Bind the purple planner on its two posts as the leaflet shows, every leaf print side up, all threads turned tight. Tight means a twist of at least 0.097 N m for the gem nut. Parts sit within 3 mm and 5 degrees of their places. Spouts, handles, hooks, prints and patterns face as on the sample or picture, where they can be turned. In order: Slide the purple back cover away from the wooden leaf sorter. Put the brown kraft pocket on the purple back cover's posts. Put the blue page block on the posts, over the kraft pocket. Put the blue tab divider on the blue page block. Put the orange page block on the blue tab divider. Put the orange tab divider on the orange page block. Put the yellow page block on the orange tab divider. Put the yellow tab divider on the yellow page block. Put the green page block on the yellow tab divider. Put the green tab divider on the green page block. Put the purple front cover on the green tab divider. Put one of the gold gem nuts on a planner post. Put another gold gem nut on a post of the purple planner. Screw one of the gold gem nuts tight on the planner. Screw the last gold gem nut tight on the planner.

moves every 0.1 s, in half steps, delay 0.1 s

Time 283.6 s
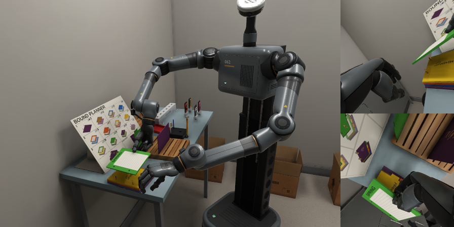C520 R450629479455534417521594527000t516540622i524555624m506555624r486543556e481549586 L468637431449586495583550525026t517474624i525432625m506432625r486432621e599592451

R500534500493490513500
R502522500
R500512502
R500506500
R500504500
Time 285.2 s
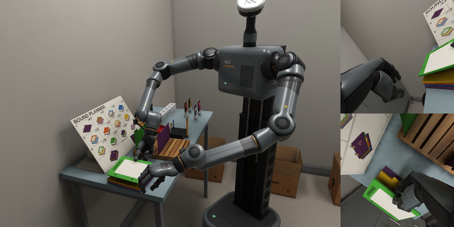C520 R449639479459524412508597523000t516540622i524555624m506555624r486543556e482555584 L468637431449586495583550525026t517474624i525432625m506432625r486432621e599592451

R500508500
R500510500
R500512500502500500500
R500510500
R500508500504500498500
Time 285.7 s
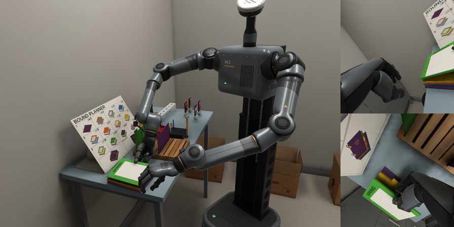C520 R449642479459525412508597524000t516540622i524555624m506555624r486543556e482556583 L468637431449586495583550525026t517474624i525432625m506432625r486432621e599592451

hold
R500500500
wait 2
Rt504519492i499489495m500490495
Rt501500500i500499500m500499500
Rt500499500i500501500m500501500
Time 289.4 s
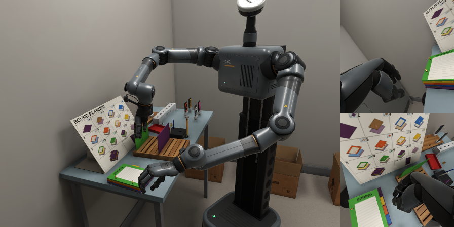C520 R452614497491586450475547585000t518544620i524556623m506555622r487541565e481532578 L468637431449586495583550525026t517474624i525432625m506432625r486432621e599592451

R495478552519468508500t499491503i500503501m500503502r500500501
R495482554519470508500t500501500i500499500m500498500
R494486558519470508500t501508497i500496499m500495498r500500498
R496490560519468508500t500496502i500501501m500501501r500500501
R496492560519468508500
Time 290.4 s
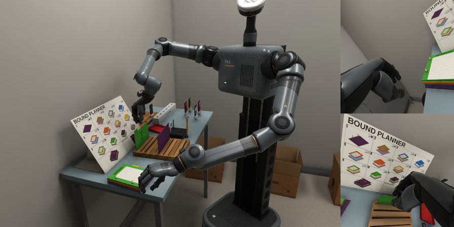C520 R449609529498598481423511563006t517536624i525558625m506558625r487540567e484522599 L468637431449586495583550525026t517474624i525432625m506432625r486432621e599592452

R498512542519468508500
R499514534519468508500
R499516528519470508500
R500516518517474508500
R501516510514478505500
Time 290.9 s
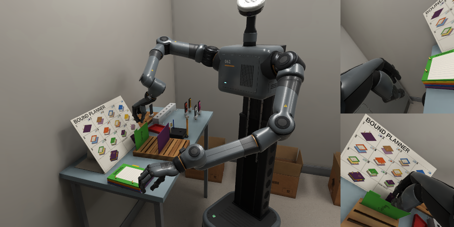C520 R449613539493600498408495539006t517535624i525558625m506559625r487540567e486521605 L468637431449586495583550525026t517474624i525432625m506432625r486432621e599592452

R500514504508486503500
R500510502504494502500
R500508502
hold
R500502500
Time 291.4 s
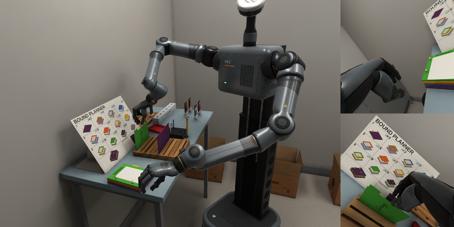C520 R449616540491600503405490530006t517535624i525558625m506559625r487540567e486522605 L468637431449586495583550525026t517474624i525432625m506432625r486432621e599592452

hold
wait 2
R502506498498500500500
R502512498
R502518498498500498500
R502524496e495504485
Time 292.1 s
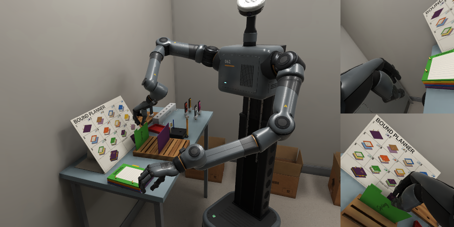C520 R449618540491600502405491531006t517535624i525558625m506559625r487540567e486522604 L468637431449586495583550525026t517474624i525432625m506432625r486432621e599592452

R502528496
R502526498t500504500i500497500m500497500
R502522500t500506500i500495500m500495500
R502518500t500506500m500495500
R500510500i500495500m500495500
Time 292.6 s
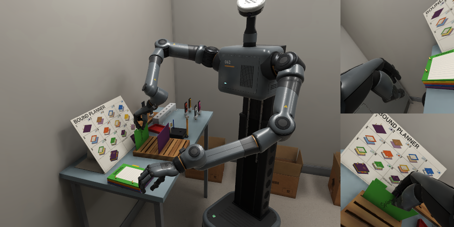C520 R449624539492600502405492531001t517538624i524556625m506556625r487540567e484525601 L468637431449586495583550525026t517474624i525432625m506432625r486432621e599592451

Rt502516494i499493497m500494497r500500499
Rt504531484i499486493m500487492r500500497
Rt507541474i498480489m500482487
Rt507539476r500500497
Ri498478489m500480488r500500497
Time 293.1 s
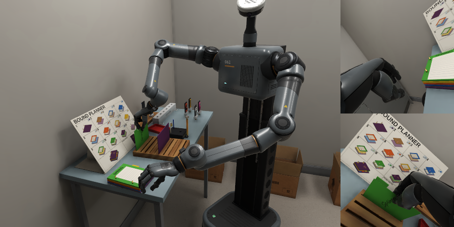C520 R449626539492600502405492531000t517542623i524554624m506554624r487540564e484525600 L468637431449586495583550525026t517474624i525432625m506432625r486432621e599592451

Rr500500497
R500494500r500500497
R500486500
R500472500r500500497
R500458498
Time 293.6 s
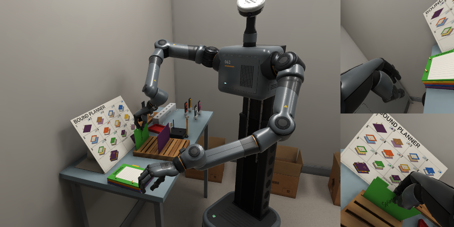C520 R449625539492600502405492531000t516543623i524554624m506554624r487540560e484525601 L468637431449586495583550525026t517474624i525432625m506432625r486432621e599592451

R499448490
R494442479r500501499
R486438456
R480436436
R476438421r500501499
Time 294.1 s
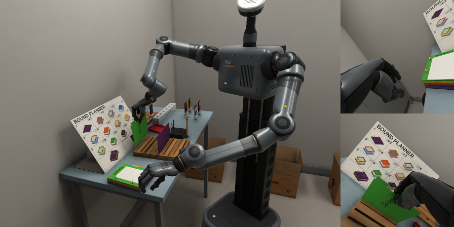C520 R448610535492600501405492531000t516543623i524554625m506554624r487541558e486520602 L468637431449586495583550525026t517474624i525432625m506432625r486432621e599592451

R472438415
R474440415498502500500e494482437
R478444421496504500500
R486460438490508497500
R493478451484514494500
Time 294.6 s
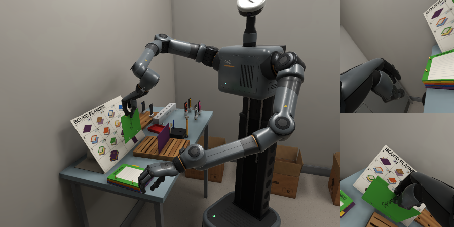C520 R441594513493600501406493532000t516543623i524554625m506554624r487542557e484517586 L468637431449586495583550525026t517474624i525432625m506432625r486432621e599592451

R499496466479520492500
R505508472475524489500
R506514477473526489500
R508516477475526489500
R510520479475526487500
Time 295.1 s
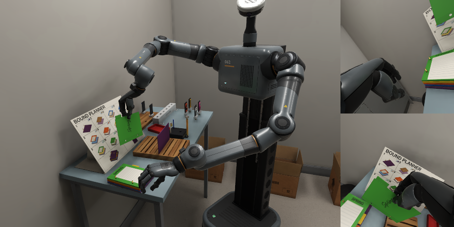C520 R441593502499598482413508549000t516543623i524554625m506554624r487542557e483519581 L468637431449586495583550525026t517474624i525432625m506432625r486432621e599592451

R508522479473526489500
R508524481473526489500
R510524481473526487500
R508526481475526489500
R508528479475526489500
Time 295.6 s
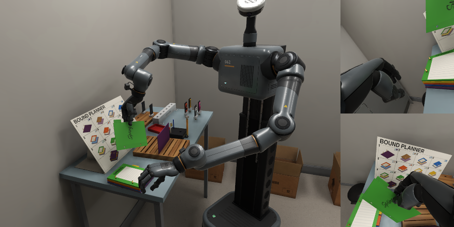C520 R444599495502591458430531564000t516543623i524554625m506554624r487542557e481525582 L468637431449586495583550525026t517474624i525432625m506432625r486432621e599592451

R510528479473526489500
R510530481473526487500
R508530485475526487500
R508532485475526489500
R510534485473526489500
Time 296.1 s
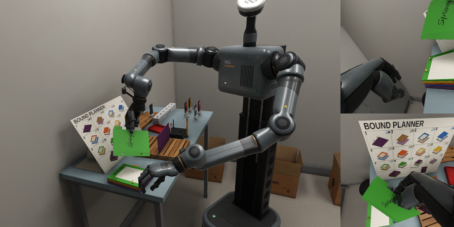C520 R445606489498578438451554569000t516543623i524554625m506554624r487542557e481531582 L468637431449586495583550525026t517474624i525432625m506432625r486432621e599592451

R510534485473524489500
R508536485475526489500
R509536487475526489500
R509538487473526489500t508538477i498477488r500501500
R507538487473526487500
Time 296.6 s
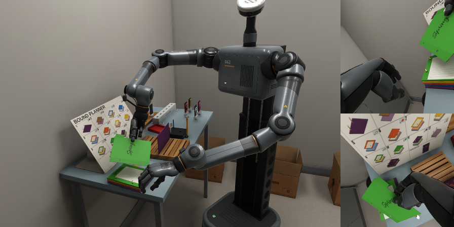C520 R447616484488561422474574562000t516543623i524554625m506554624r487542557e480538584 L468637431449586495583550525026t517474624i525432625m506432625r486432621e599592451

R507538487475526487500
R507540489475526489500
R509542491473526489500e502526502
R509542493473524489500e502524500
R507540493475524489500
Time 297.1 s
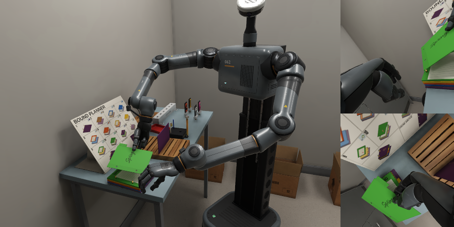C520 R449626481473543414497589545000t517543623i524554624m506554624r486543557e481546585 L468637431449586495583550525026t517474624i525432625m506432625r486432621e599592451

R505540494477524490500
R505534494481520492500
R504526496486514495500
R502516500
R500510500498502498500
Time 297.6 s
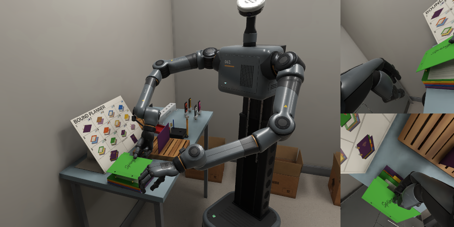C520 R449635479459529413511596526000t517543623i524554624m506554624r486543557e481553585 L468637431449586495583550525026t517474624i525432625m506432625r486432621e599592451

R500508500
R502506500
R500504500
R500502500
hold
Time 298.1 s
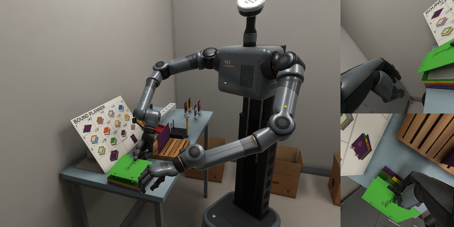C520 R449637479459528414512596525000t517543623i524554624m506554624r486543557e482554584 L468637431449586495583550525026t517474624i525432625m506432625r486432621e599592451

Rt509537478
R500500502
hold
hold
hold
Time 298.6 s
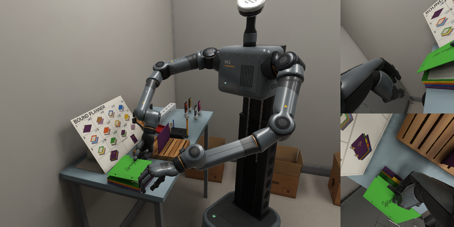C520 R449638479459528414512596526000t518542623i524554625m506553624r486543557e482554584 L468637431449586495583550525026t517474624i525432625m506432625r486432621e599592451

R500500500502500502500
R498500500504500502500
R498502500506500501500
R498504500506498501500
R498504500504498500500
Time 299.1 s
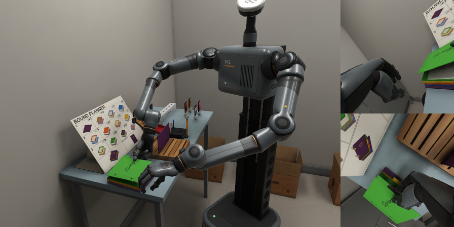C520 R449638479458531414511595529000t518542623i524554625m506553624r486543557e482554583 L468637431449586495583550525026t517474624i525432625m506432625r486432621e599592451

R500506500502500500500
R500508500
R500508500502500500500
R498504498506500499500
R498498496513500495500
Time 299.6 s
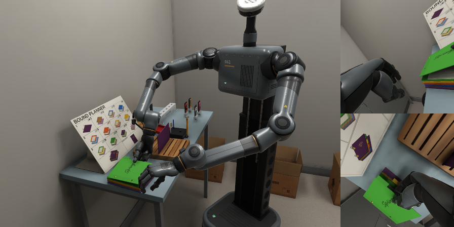C520 R449640479459533415511594531000t518542623i524554625m506553624r486543557e482555582 L468637431449586495583550525026t517474624i525432625m506432625r486432621e599592451

R498492496515500493500
R498492496513500493500
R498496496
R498500498502500498500
hold
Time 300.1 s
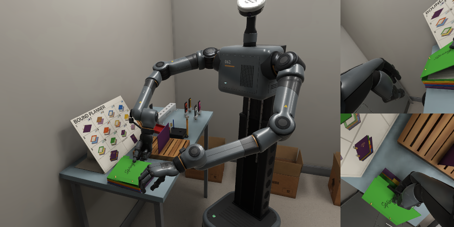C520 R448639478461543418515590540000t518542623i524554624m506553624r486543557e482554579 L468637431449586495583550525026t517474624i525432625m506432625r486432621e599592451

R500500498
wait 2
Rt505529485i498481491m500486492
Rt501511496i499494497m500495497
Rt500499500i500501500m500501500
Rt500499500i500501500m500501500
Rt500498500i500501500m500501500
Rt500498500i500502500m500502500
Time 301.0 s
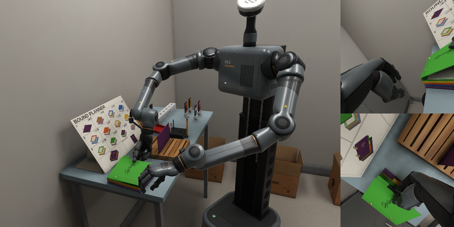C520 R448639478461543419515590540000t517540623i524556625m506555624r486543557e482554579 L468637431449586495583550525026t517474624i525432625m506432625r486432621e599592451

Rt500494500i501505500m500506500r500499501
Rt500492500i501506500m500508500r500499505
Rt500494500i500504500m500505500r500497507
R500500502i500501500m500501500r500498507
Rr500499505
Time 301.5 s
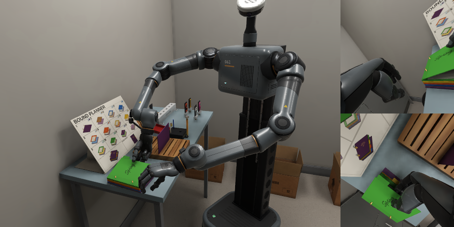C520 R448639478461543419516590540012t517534624i525561625m506562624r487542560e482554578 L468637431449586495583550525026t517474624i525432625m506432625r486432621e599592451

hold
R500498500502500500500
R500498500506500499500r500500501
R500498500511500495500
R502500504519500490500
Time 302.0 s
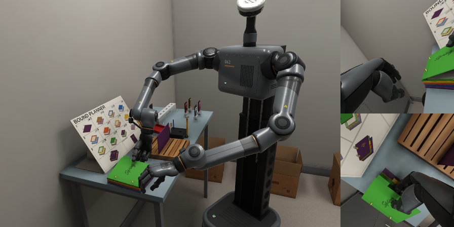C520 R448639478461545419516589542013t517532623i525562625m506562624r487540566e482554578 L468637431449586495583550525026t517474624i525432625m506432625r486432621e599592451

R503498506527500487500
R505498509532500485500
R509496513534500485500
R510484519534502483500
R510472521532504483500
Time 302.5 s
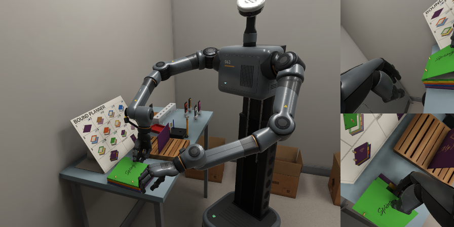C520 R450640481468567433526574562013t517532623i525562625m506562624r487540567e482553570 L468637431449586495583550525026t517474624i525432625m506432625r486432621e599592451

R510460519524512482500
R509454515518520484500
R508452517512526483500
R514454519508532483500t500502500i500497500m500498500
R518458526508534483500t500504499i500498499
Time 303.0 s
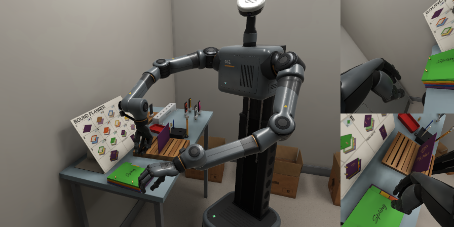C520 R453630487473584452546555570013t517532623i525562625m506561624r487540567e482548566 L468637431449586495583550525026t517474624i525432625m506432625r486432621e599592451

R521462530508532483500t501514496i499493498m500494498r500500498
R525464537508532481500t500501500i500499500m500499500r500500501
R528466541508532481500t501507498i500496499m500496498r500500499
R532470545508534483500t499494502i500502501m500501501r500500501
R533474550508534483500t500502500i500499500m500498500r500500499
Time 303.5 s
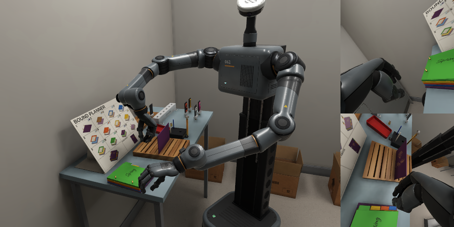C520 R459619496476591467574540555002t518539622i524557624m506557623r487540566e481545573 L468637431449586495583550525026t517474624i525432625m506432625r486432621e599592451

R533478552506532480500t499495502i500503501m500503502r500500501
R533480552506532480500m500501501e497486548
R533484552508532481500e503486553
R533486552508532483500
R533490550508532483500
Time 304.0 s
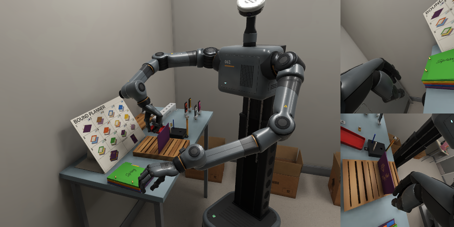C520 R468613510483596479593523530006t517536624i525559624m506558625r487540567e480541587 L468637431449586495583550525026t517474624i525432625m506432625r486432621e599592451

R531492547508534481500
R526494543508532481500
R524498541508532481500
R523500536508532483500
R519502532506532482500
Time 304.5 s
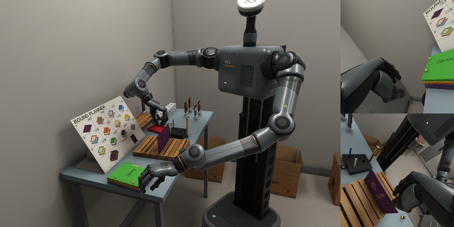C520 R477612523495599490600506501007t517535624i525559625m506558625r487540567e483540601 L468637431449586495583550525026t517474624i525432625m506432625r486432621e599592451

R514506523506532482500
R510510517508532483500
R505510511505524486500
R501510506503516490500
R500508502503510494500
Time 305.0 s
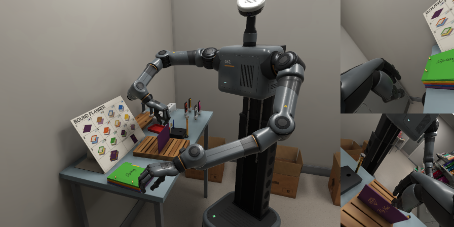C520 R481613529508600495596491473007t517535624i525559625m506558625r487540567e485541608 L468637431449586495583550525026t517474624i525432625m506432625r486432621e599592451

R502508500
R502506500500500500500
R500504500
hold
hold
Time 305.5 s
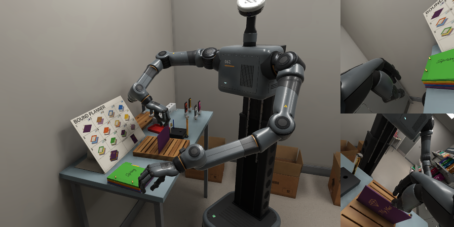C520 R481615529510599496594489469007t517535624i525559625m506558625r487540567e485542608 L468637431449586495583550525026t517474624i525432625m506432625r486432621e599592451

hold
R500506502
R500512504
R497520506
R498526504502500502500
R500528502
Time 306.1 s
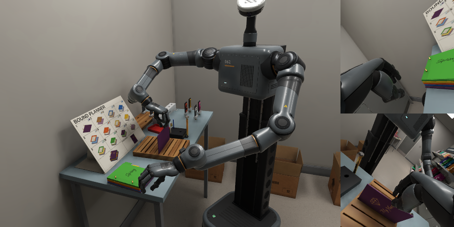C520 R480618530510599496594489469007t517535624i525559625m506558625r487540567e485543608 L468637431449586495583550525026t517474624i525432625m506432625r486432621e599592451

R500528500t500503500i500498500m500497500
R500524500t500505500i500495500m500495500
R500518500t500506500m500495500
Rt500503500i500495500m500498500
R500504500t501508497i500497499m500496498r500500499
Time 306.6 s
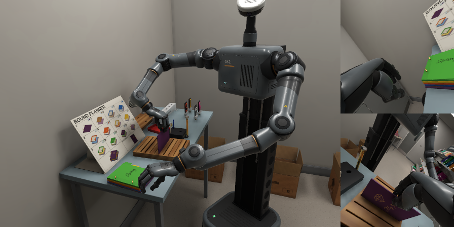C520 R480624530509600497595490469001t517538624i524556625m506555625r487540567e485546607 L468637431449586495583550525026t517474624i525432625m506432625r486432621e599592451

Rt503524489i499489495m500488493r500500497
Rt506537479i499482491m500482489
Rt507539476i498480489m500480487r500500497
Rr500500497
Rt507538477m500479487r500500497
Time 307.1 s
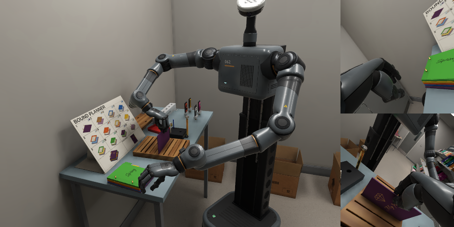C520 R480625530509600497595490469000t516541623i524554624m506554624r487540563e485546607 L468637431449586495583550525026t517474624i525432625m506432625r486432621e599592451

R502494500r500500497
R500486500r500500497
R500474500
R500462498r500501497
R497454492
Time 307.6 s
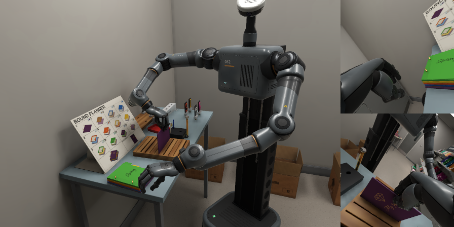C520 R480621530509600497595490469000t516542623i524554624m506554624r487540559e485545607 L468637431449586495583550525026t517474624i525432625m506432625r486432621e599592451

R492452479
R486462454r500501499
R479472430
R473482411500498500500
R469488403e483514404
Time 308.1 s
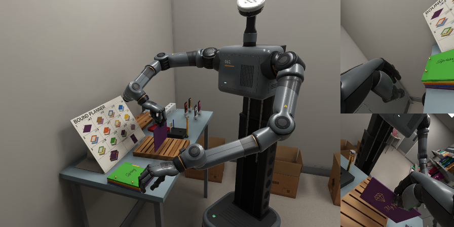C520 R476611519509599496595490469000t516542623i524554624m506554624r487542557e483544601 L468637431449586495583550525026t517474624i525432625m506432625r486432621e599592451

R471490409498496504500
R474488421497494510500
R477488445492488515500
R479488466490482521500
R482490478489480525500
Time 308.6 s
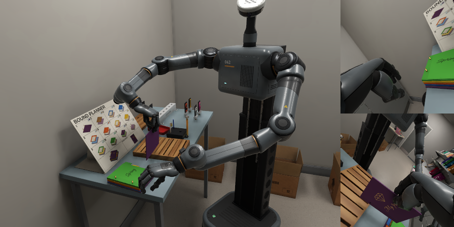C520 R469609498503600493597496477000t516542623i524554624m506554624r487542557e480546579 L468637431449586495583550526026t517474624i525432625m506432625r486432621e599592451

R484492480487478527500
R484494482487476527500
R484494482487476527500
R485498484489476527500
R485500486487476527500
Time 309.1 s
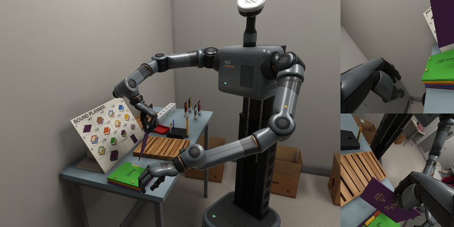C520 R463607492481596481598519497000t516542623i524554624m506554624r487542557e480542576 L468637431449586495583550525026t517474624i525432625m506432625r486432621e599592451

R487502487487478527500
R485504486487478527500
R487506487489476527500
R487510487489476527500t508537478i498479490r500501500
R487512487487476527500
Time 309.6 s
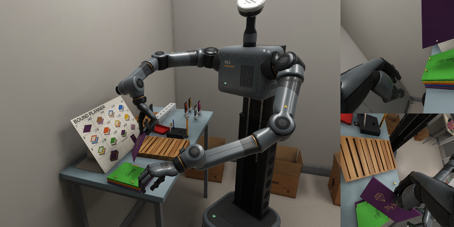C520 R459608488463586465589544515000t516542623i524554624m506554624r487542557e480540577 L468637431449586495583550525026t517474624i525432625m506432625r486432621e599592451

R487516489487476527500
R489518489487476525500
R489522491489478525500
R489524491489478527500
R489526493487476527500
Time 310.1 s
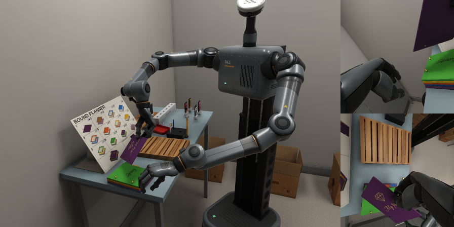C520 R455612484453571447570566526000t517541623i524555624m506554624r486543557e480540580 L468637431449586495583550525026t517474624i525432625m506432625r486432621e599592451

R489530493487476527500
R489534493487476527500
R491536493487476527500
R490538495489478525500
R492542495489478525500
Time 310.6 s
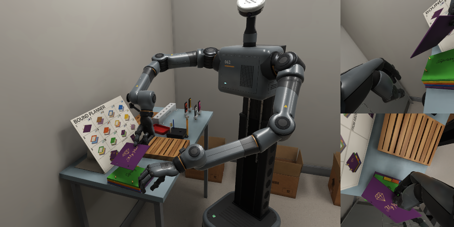C520 R451621481452551429544584531000t517541623i524555624m506554624r486543557e480543583 L468637431449586495583550525026t517474624i525432625m506432625r486432621e599592451

R494544497487476527500e501514506
R494544497487478525500
R494544499490480523500
R496536500492484517500
R498526500495490512500
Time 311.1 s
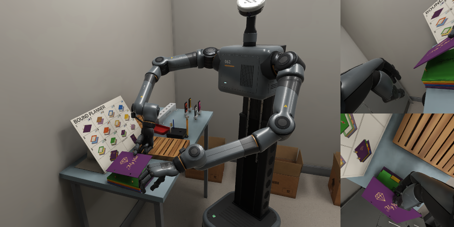C520 R450632480458534416518594529000t517541623i524555624m506554624r486543557e481548584 L468637431449586495583550525026t517474624i525432625m506432625r486432621e599592451

R500516500497496506500
R502510500
R500504500
R500504500
R500504500
